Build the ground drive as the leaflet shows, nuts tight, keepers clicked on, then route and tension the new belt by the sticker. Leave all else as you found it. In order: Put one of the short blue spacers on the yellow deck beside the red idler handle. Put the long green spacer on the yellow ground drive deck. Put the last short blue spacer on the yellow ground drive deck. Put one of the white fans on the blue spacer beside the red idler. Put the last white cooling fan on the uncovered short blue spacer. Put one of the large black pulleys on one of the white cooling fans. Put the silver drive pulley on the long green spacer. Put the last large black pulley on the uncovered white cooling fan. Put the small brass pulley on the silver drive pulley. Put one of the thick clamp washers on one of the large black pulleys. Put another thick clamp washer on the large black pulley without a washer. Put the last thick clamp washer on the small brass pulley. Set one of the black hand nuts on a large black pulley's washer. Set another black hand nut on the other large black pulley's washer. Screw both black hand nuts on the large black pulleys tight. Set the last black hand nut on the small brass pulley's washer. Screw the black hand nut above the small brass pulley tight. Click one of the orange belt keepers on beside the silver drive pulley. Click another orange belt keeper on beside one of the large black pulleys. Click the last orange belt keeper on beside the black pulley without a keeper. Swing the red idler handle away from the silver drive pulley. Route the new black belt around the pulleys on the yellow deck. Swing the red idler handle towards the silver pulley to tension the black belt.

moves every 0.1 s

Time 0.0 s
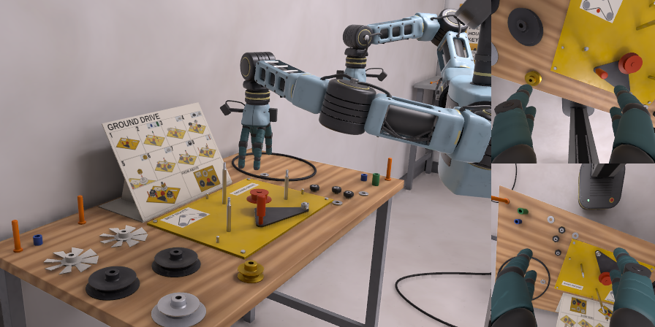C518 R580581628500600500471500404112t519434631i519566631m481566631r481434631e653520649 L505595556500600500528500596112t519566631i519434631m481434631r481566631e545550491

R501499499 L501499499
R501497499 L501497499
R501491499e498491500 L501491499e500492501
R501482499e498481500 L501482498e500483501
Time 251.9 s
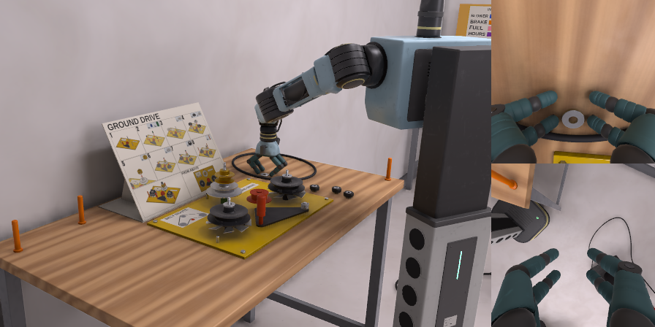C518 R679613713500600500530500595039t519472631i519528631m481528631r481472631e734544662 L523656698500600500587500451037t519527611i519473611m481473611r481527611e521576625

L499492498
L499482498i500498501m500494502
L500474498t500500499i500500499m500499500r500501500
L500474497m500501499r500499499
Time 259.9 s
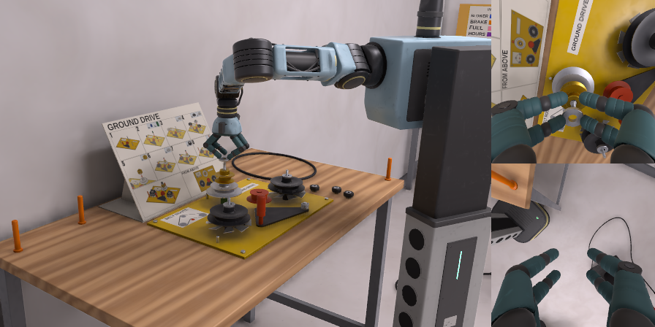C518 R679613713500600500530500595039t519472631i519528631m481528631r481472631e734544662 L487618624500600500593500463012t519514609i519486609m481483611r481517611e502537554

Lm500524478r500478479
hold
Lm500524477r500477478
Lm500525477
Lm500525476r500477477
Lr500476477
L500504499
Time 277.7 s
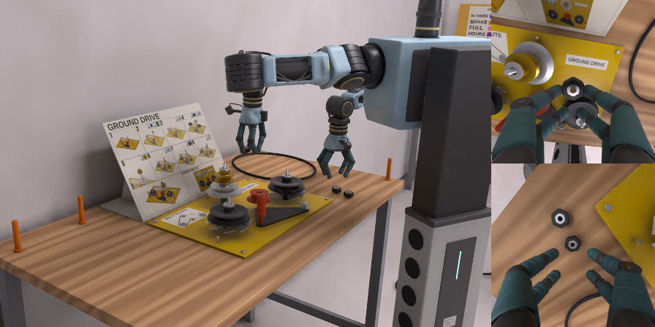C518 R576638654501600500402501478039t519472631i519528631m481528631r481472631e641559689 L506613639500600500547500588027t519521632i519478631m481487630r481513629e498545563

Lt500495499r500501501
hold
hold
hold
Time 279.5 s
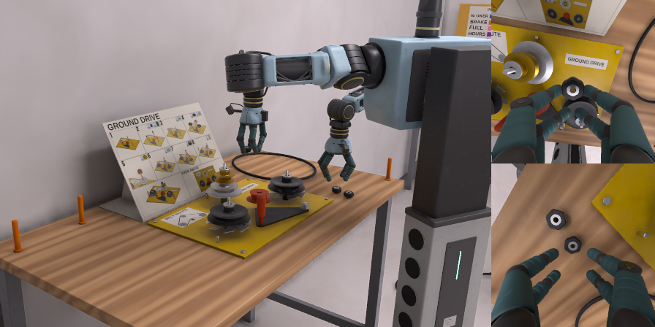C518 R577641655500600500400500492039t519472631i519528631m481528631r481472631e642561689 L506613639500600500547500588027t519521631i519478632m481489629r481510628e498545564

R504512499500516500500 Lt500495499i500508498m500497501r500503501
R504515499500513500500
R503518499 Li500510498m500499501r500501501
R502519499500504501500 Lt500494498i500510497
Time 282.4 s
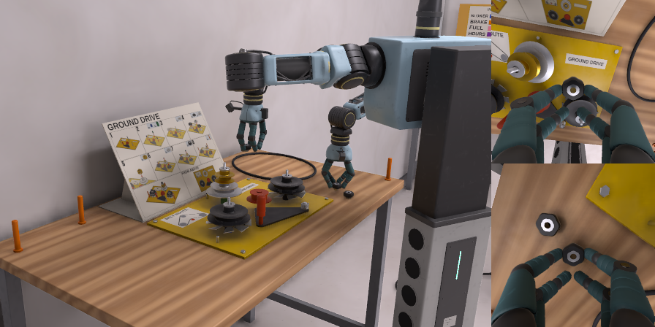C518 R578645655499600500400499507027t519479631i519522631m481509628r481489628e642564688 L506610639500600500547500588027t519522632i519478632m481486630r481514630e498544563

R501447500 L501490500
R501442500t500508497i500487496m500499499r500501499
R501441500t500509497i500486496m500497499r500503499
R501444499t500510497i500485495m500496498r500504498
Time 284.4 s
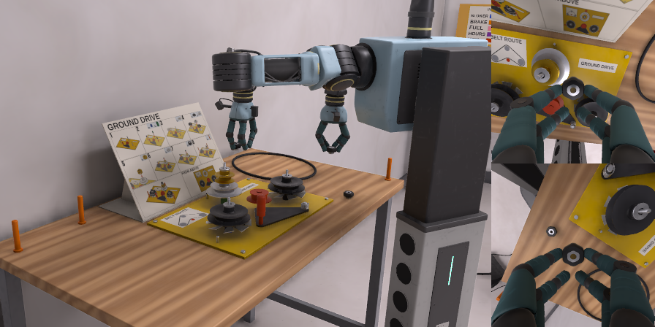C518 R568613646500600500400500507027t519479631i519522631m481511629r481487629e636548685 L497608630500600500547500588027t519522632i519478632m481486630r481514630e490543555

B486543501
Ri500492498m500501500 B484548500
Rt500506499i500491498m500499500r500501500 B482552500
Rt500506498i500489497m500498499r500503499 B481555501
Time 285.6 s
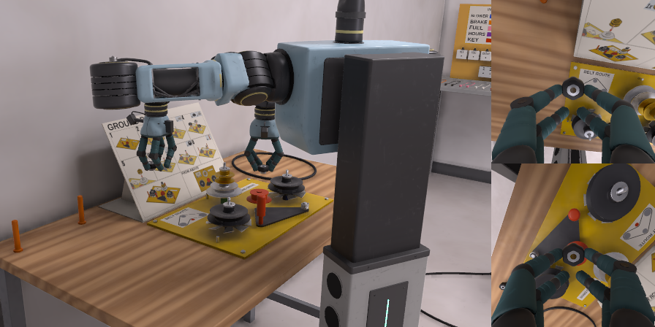C518 R511613594500600500400500507027t519479631i519522631m481512629r481486629e579548635 L439608578500600500547500588027t519522632i519478632m481486630r481514630e434544504

Rt500507498i500488496m500498499 B484546501
Rr500503499 B486540500
Rr500501499 B489535500
Ri500489497 B491529500
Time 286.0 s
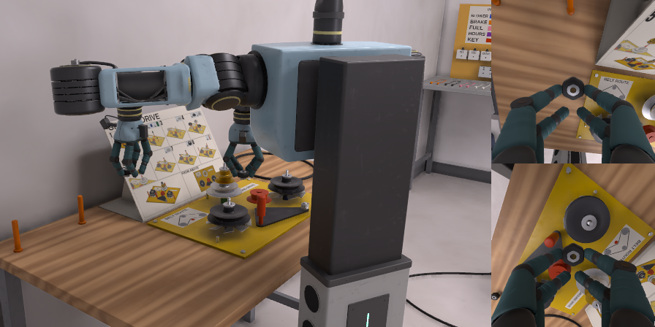C518 R497613582500600500400500507026t519479631i519522631m481510628r481489628e565548622 L426608566500600500547500588027t519522632i519478632m481486630r481514630e420544491

Rt500506498m500501500r500499500 B493522500
Rm500501501r500499501 B495514500
B497507500
Rt500507498i500488496m500499500r500501500
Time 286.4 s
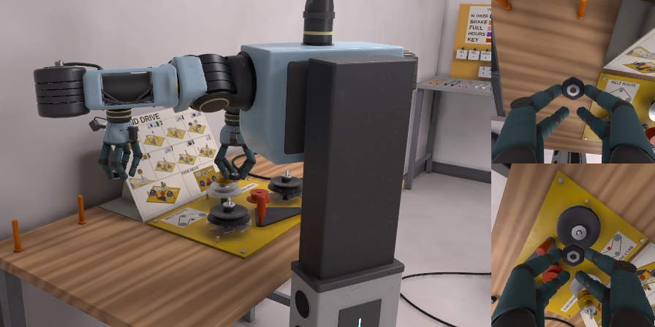C518 R493613578500600500400500507027t519479631i519522631m481511629r481488629e560548617 L422608562500600500547500588027t519522632i519478632m481486630r481514630e414544487

Rt500508498i500487496m500498499r500502499
hold
Rr500501500
hold
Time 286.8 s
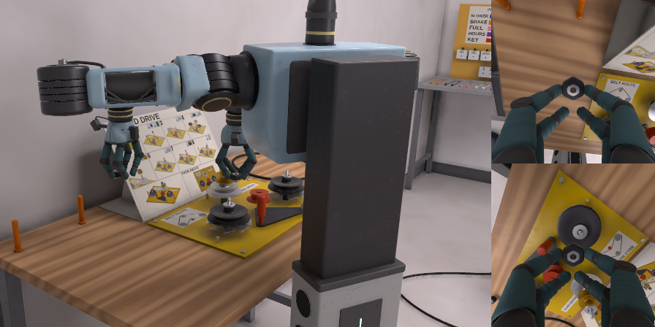C518 R494613579500600500400500507026t519479631i519522631m481509628r481489628e559548617 L422608562500600500547500588027t519522632i519478632m481486630r481514630e415544486

hold
hold
Rt500507498i500489496m500501500r500499500
hold
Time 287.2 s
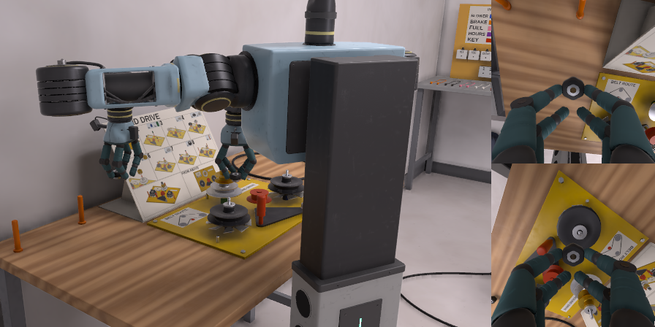C518 R493613579500600500400500507026t519479631i519522631m481509628r481489628e559548617 L422608562500600500547500588027t519522632i519478632m481486630r481514630e414544486

Ri500489497m500501501
hold
Rt500508498i500487497m500499500r500501500
R502499501500499500500i500487496 L503499500500499500500
R505500505500495500500 L507500501500496500500
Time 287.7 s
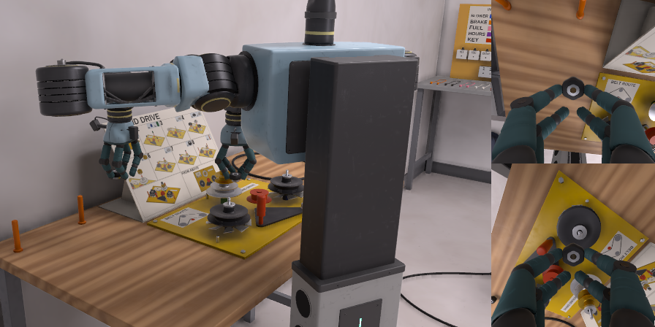C518 R493613579500600500400500506026t519479631i519522631m481509628r481489628e559548617 L422608562500600500546500589027t519522632i519478632m481486630r481514630e414544486

R508501512500490500500t500507498 L513501503500491500500
R514502521500482500500i500488496m500501500r500499500 L523503505500483500500
R519503530500475500500i500489497 L532504508500476500500
R522504536500470500500 L539505510500471500500
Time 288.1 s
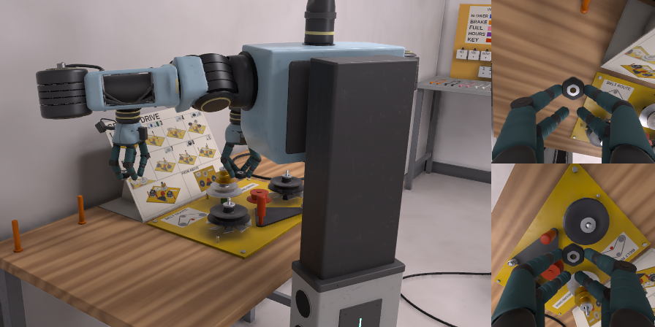C518 R497614585500600500401500488026t519479631i519522631m481510628r481489628e565548619 L428609564500600500531500595027t519522632i519478632m481486630r481514630e414546489

R524504539500468500500t500508498i500487496m500499500r500501500 L542505511500468500500
R524504540500467500500t500510498i500484495m500496499r500504499 L543506511500467500500t500494498i500510497m500502499r500498499
R524504540500466500500t500511497i500482494m500494498r500506498 L543506510500467500500t500493498i500511497r500497499
R524504540501465500500t500512496i500480493m500493497r500506497e533494506 L542506510500466500500t500492498i500512497m500503499r500496499
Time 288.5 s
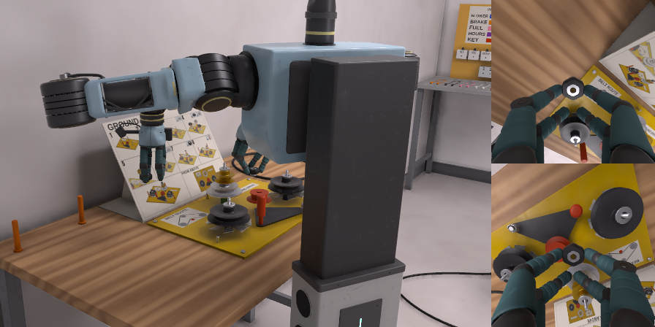C518 R505615599500600500413500451026t519480631i519522631m481507627r481491628e577547622 L442611567500600500493500600027t519521631i519478632m481487629r481512629e413552497

R524504540501465500500t500510497i500483494m500497499r500503499e529493504 L543506510500466500500t500491497i500515495m500505498r500495498
R525504540501466500500t500508498i500487496m500502501r500498501 L543506511500466500500
R525504540500466500500t500506499i500489497m500505502r500495502 L543506511500467499500t500492498i500513496m500502500r500499500
R525504540500466499500t500504499i500491498m500506502r500494502 L543506511500467499500t500494499i500511497m500499501r500502501
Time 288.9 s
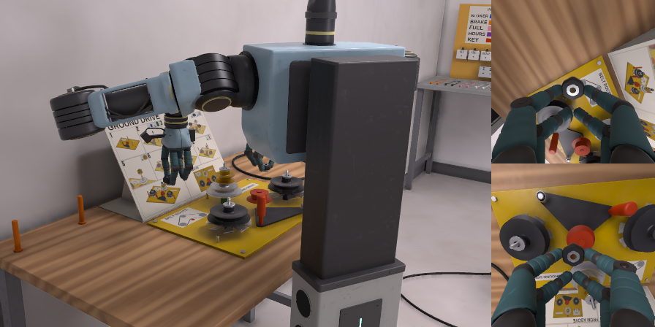C518 R512617611499600500435500424026t519479631i519522631m481507627r481491628e588546623 L455613570500600500459500591026t519521631i519478632m481491628r481508627e414560508

R524504540501466499500t500504499i500493498m500507502r500493502 L543506510500467500500m500497501r500503501
R523504539501467500500t500504499i500494499m500506502r500494502 L543506510500466500500t500495498i500509497m500496501r500504501
R522504536501469500500t500503499 L543506510500466500500t500495499i500508498m500496502r500504502
R518503528500475500500t500506498i500491497m500499499r500501499 L543506510500466500500t500496499i500507498m500496501r500504501
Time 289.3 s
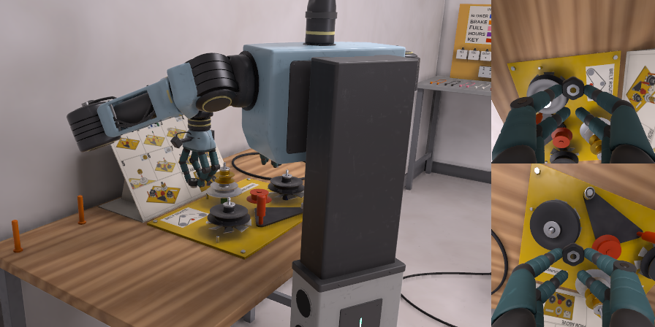C518 R521618626500600500474500403027t519479632i519522632m481514630r481484630e596546623 L471616574500600500424500565027t519521631i519478632m481488629r481512629e418570520

R513502520500482500500t500507497i500488496m500496498r500504498 L542506510501467500500t500494498i500509497m500499500r500501500e521521536
R507500511501490500500t500509497i500486495m500493497r500507497 L540505510501468500500t500492498i500512497m500503499r500497499e521516535
R503500504501495500500t500512496i500481493m500490496r500510496 L537505509501470499500i500513496m500505498r500495498e519509532
R501499500i500481493m500491497r500509497 L530504507500476499500t500489497i500518494m500509497r500491497e515505526
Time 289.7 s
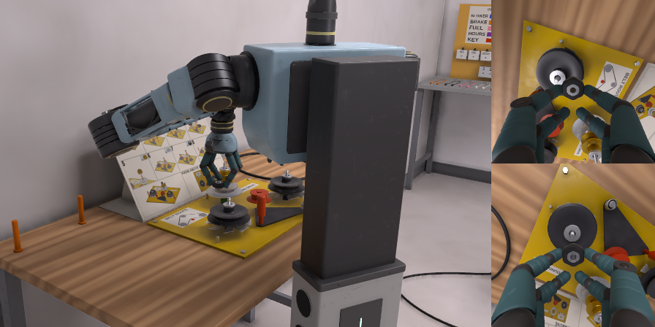C518 R525619631500600500490500400026t519479631i519521631m481508627r481490627e599546622 L485618578500600500405500532026t519521631i519478632m481489629r481511629e426576532

Rt500508498i500487496m500499500r500501500 L521503505500483499500t500490497i500517495m500506498r500494498
Rt500507498i500488496m500503501r500497501 L512501502t500492498i500514496m500501500r500499500
Rt500506499i500489497m500504502r500496502 Lt500495499i500510497m500495502r500505502
Ri500490498m500504502r500496502 Lt500496499i500508498m500493502r500507502
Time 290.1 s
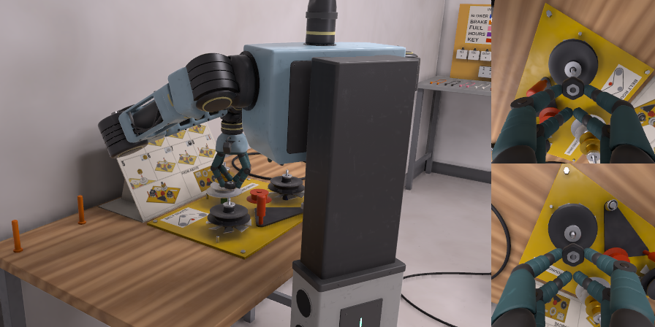C518 R525619631500600500491500400026t519479631i519522631m481508627r481491627e599546622 L491619579500600500401500517026t519521631i519479632m481492628r481508628e429577537

L500500499500499500500
Ri500491498m500503501r500497501 Lt500496499i500506498m500496501r500504501
Rt500505499i500492498m500503501r500497501 Lm500497501r500503501
Rt500504499i500493498m500503501r500497501 Lt500495498i500508497m500499500r500500501
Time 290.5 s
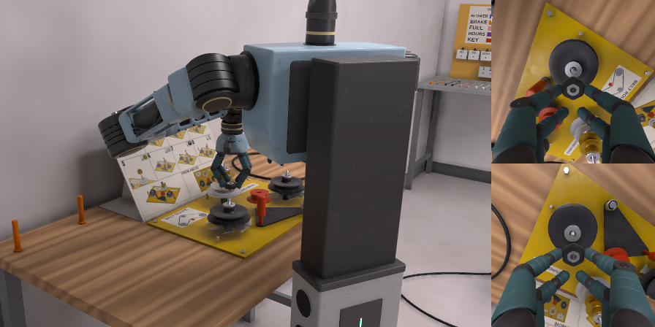C518 R525619631500600500491500400027t519479631i519522632m481512629r481486629e599546622 L491619579500600500401500516027t519522632i519478632m481486630r481514630e429577537

Li500508498
Li500509498m500502500r500498500
Lt500493498i500511497m500503499r500497498
Lt500492498i500513496m500505498r500495498
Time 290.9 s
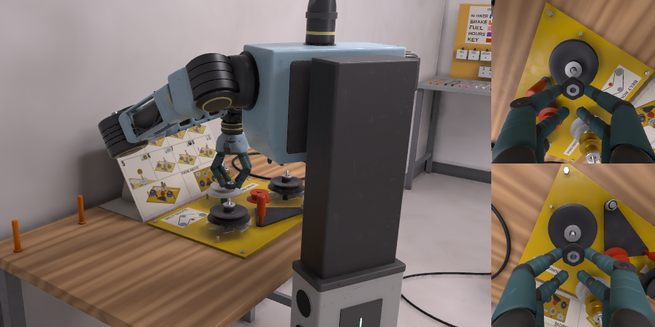C518 R525619631500600500491500400027t519479631i519522632m481513630r481485630e599546622 L491619579500600500401500516027t519521631i519478632m481487629r481512629e429577537

hold
R499500498 Lt500493498r500498499
Li500512496m500501500
L499499498t500494499i500511497m500499501r500501501
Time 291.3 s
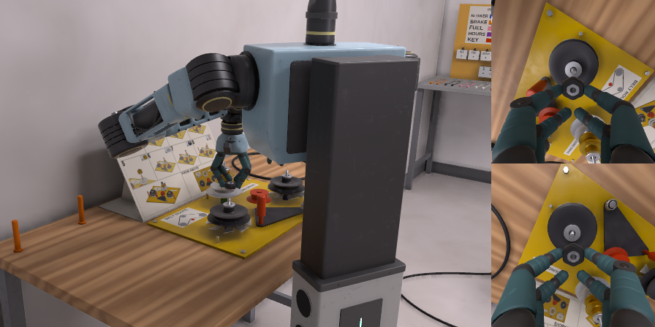C518 R525619631500600500491500400027t519479631i519522632m481513630r481485630e599546622 L491619579500600500401500516026t519521631i519478631m481490628r481509628e429577537

R500499499 Lm500498501r500502501
hold
L500500499i500509497r500502500
Lt500495499i500508498m500497501r500503501
R504501499 L500501497
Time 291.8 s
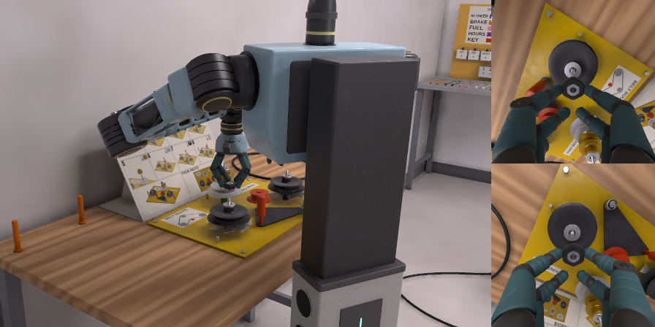C518 R524619631500600500491500400027t519479631i519522632m481513630r481485630e599546622 L490619579500600500401500516027t519521631i519478631m481488629r481512629e428577537

R509502499 L499502492
R514505499 L499504489
R515506499 L499505488
R512507499 L499506490
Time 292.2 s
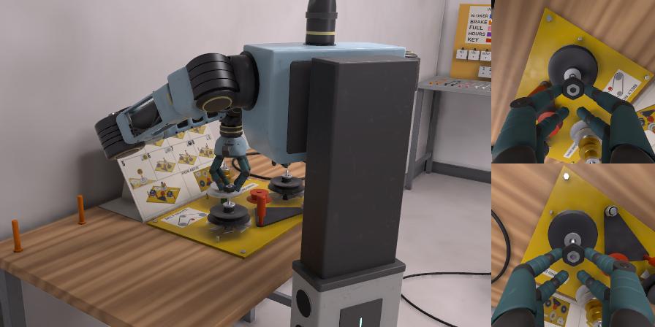C518 R529621631500600500491500400027t519479631i519522632m481513630r481485630e602546622 L490621576500600500401500516027t519521632i519478631m481487629r481513630e428577534

R507507499 L499506494
R503507499e500500500 L499508497
R501509499 L500509499
R500509499 L500510499
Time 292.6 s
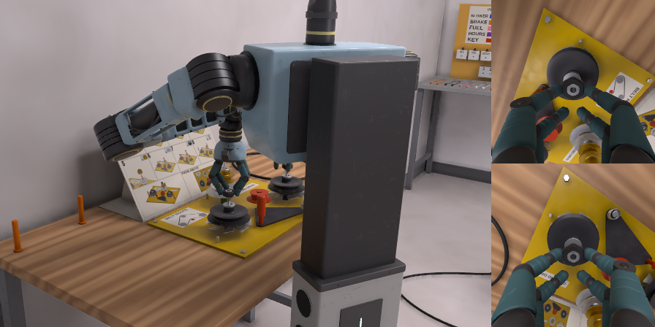C518 R530624631500600500491500400027t519479631i519522632m481513630r481485630e603547621 L490623575500600500401500516027t519521632i519478632m481486629r481513630e427578533

R500510499 L500510499
R500508499 L500508499
hold
hold
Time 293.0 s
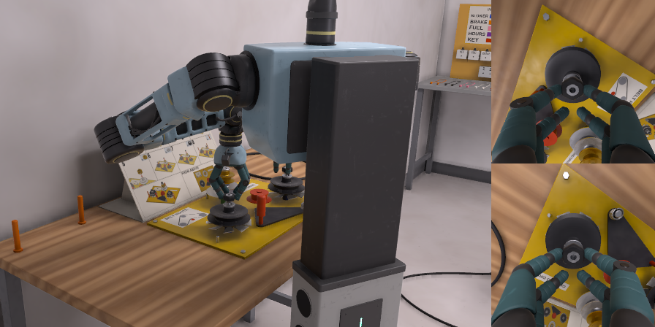C518 R530626631500600500491500400027t519479631i519522632m481513630r481485630e602548622 L490626575500600500401500516027t519521631i519478632m481486629r481513630e427579532

hold
R501500501500515500500i500491498 L503500498500515500500
R501500503500531500500t500505498i500490497m500499499r500501499 L506500497500532500500t500497499i500508498m500499500r500501500
R503500505500548500500t500506498m500498499r500502499 L509500495500550501500i500507498r500502500
